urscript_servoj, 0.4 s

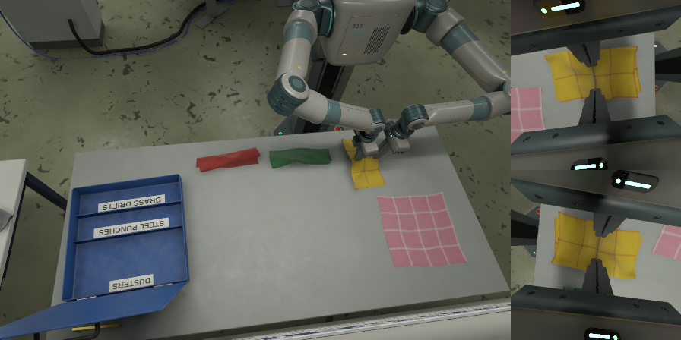R joints 101 23 -117 117 89 -57 -1, 496 -33 934, -1 14 -99, 100 5 0, 2. L joints 86 28 -98 119 81 -75 4, 493 46 933, 1 -14 -99, -100 -5 0, 2. Torso joints 755. Base. Camera 1073 -565 2045, -45 8 -89, 11 99 4
servoj([1.7611, 0.3939, -2.0372, 2.0424, 1.5498, -1.0007, -0.0131]) # right
rq_move(251) # right
servoj([1.5000, 0.4971, -1.7149, 2.0752, 1.4142, -1.3065, 0.0711]) # left
rq_move(251) # left
set_torso([0.755])
set_base([0.000, 0.000, 0.0000])

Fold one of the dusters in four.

servoj([1.7727, 0.3980, -2.0271, 2.0452, 1.5684, -1.0102, -0.0207]) # right
rq_move(254) # right
servoj([1.5114, 0.4974, -1.7057, 2.0784, 1.4307, -1.3150, 0.0711]) # left
rq_move(255) # left
set_base([0.000, 0.000, -0.0001])
